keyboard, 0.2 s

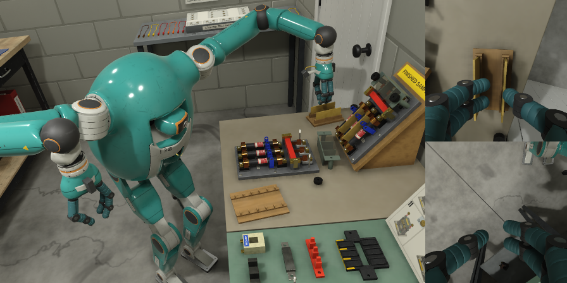R -345 600 566, 0 100 0, 63 0 78, 17, tips 0 -17 145, 12 16 146, -12 16 147. L 338 683 1150, 0 100 -5, -21 5 98, 15, tips 0 16 145, 12 -15 147, -12 -15 147. Base. Camera 772, -6 59 81, 99 11 0

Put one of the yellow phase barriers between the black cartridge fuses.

R> x1 L> d8 f2 w8
